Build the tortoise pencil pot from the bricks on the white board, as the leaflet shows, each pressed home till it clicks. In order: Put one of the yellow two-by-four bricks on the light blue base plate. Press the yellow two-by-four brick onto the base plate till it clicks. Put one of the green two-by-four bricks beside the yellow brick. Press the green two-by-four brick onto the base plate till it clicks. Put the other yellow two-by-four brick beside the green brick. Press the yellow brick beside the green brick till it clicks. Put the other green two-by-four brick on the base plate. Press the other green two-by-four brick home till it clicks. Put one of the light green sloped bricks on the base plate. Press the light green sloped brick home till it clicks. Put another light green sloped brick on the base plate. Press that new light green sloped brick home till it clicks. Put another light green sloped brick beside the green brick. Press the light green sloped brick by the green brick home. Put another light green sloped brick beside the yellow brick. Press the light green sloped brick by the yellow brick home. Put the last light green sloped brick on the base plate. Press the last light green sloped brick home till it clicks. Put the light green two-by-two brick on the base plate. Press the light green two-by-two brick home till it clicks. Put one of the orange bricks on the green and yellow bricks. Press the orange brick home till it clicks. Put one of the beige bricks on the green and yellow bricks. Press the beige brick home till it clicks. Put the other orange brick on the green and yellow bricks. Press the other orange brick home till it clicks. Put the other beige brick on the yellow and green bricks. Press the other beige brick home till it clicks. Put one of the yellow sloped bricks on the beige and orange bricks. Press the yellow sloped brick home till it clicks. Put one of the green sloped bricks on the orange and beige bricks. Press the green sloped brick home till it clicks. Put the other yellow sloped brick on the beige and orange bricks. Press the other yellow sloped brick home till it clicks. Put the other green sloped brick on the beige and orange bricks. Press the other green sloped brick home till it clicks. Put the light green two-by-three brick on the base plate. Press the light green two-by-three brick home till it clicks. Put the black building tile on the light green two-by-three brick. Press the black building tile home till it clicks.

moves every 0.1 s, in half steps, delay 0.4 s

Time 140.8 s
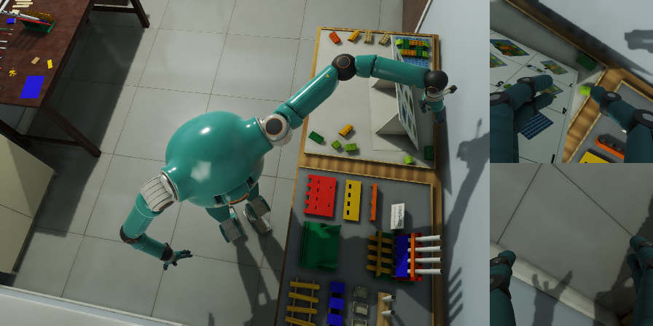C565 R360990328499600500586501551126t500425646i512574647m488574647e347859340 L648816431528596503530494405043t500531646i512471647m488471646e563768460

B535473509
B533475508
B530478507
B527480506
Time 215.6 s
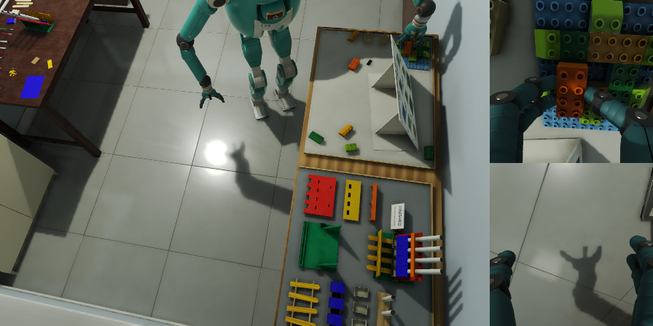C565 R399990580499600500595501530126t500425646i512574647m488574647e389859591 L665867561497600502597503478025t500521645i512479646m488479646e635780621

L500506498
L500508500
L500506500
L500506500
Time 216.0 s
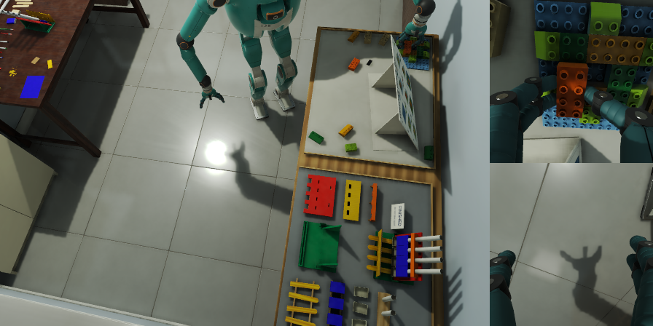C565 R399990580499600500595501530126t500425646i512574647m488574647e389859591 L665867561498600501597502478025t500521645i512479646m488479646e635779623

L500508500
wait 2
Lt500485494i500514495m500514495
L500508500t500499500i500501500m500501500
Lt500501500i500499500m500499500
L500506500t500502500i500497500m500497500
L500500500t500503500i500497500m500496500
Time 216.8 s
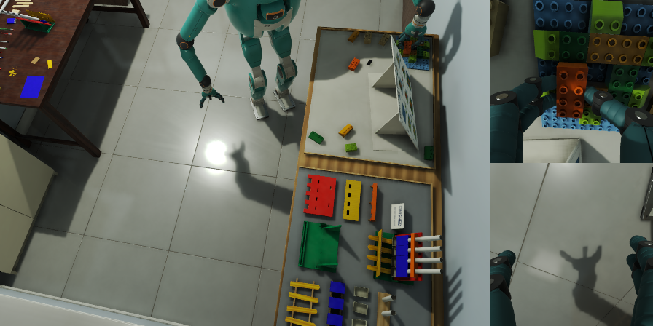C565 R399990580499600500595501530126t500425646i512574647m488574647e389859591 L665868561498600501598502478025t500521645i512479646m488479646e635780622

L500492500t500508500i500492500m500492500
L500474500t500518500i500484500m500485500
L498462502t500516500
L486466504501500504500t500510500
L473478506501500506500
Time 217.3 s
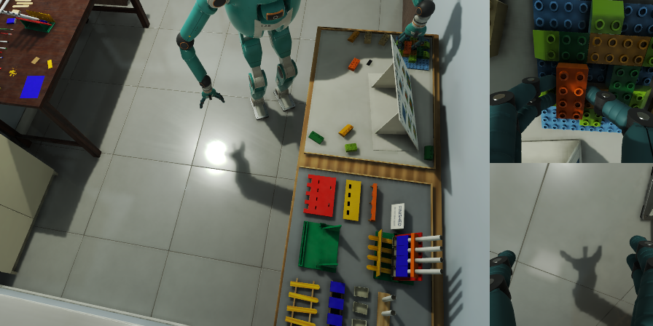C565 R400990580499600500595501530126t500425646i512574647m488574647e389859591 L665868561498600501597503478031t500524645i512476646m488476646e635780622

L461490510501500508500m500498500
L457496510501498510500
L469502507501500508500
L482508505501500504500
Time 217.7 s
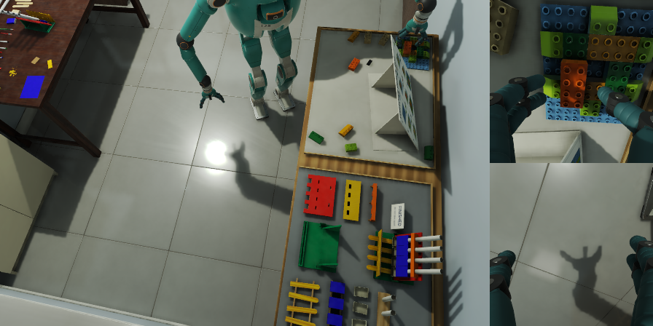C565 R399990580499600500595501530126t500425646i512574647m488574647e389859591 L664862562497600501597503478061t500540645i512462647m488462646e635778625

L492514503500500502500
L498516502
L502522500
L504526497
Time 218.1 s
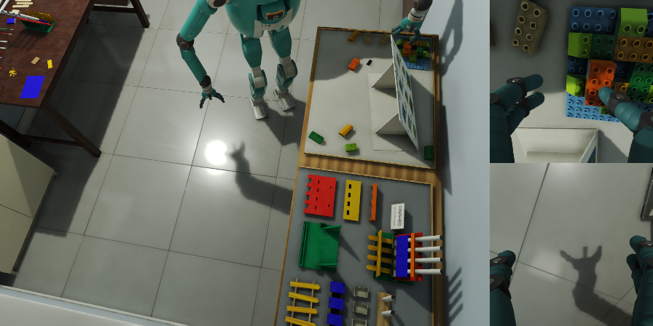C565 R399990580499600500595501530126t500425646i512574647m488574647e389859591 L656861563491600502597509478063t500540645i512460646m488461646e635776628

L502534500t500503501
L500538500t500504502
L498534500t500506502
Lt500508503
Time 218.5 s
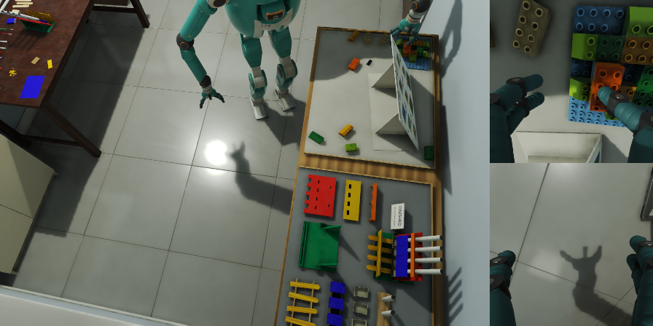C565 R399990580499600500595501530126t500425646i512574647m488574647e389859591 L655863564491600502597509478061t500539644i512460646m488461646e635777628

Lt500510503
L500532500t500511503
Lt500512504
L500532500t500514504
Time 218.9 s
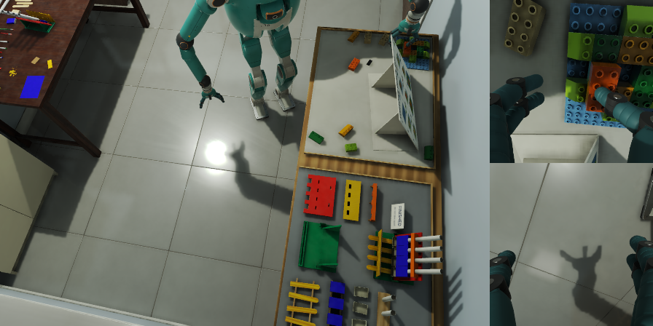C565 R399991580499600500595501530126t500425646i512574647m488574647e389859591 L656865563494600500598506479058t500535643i512460646m488461646e635777627

Lt500515504
Lt500517503
L500530500t500503503i500504500m500504500
L496514503t500498501i500510500m500510500
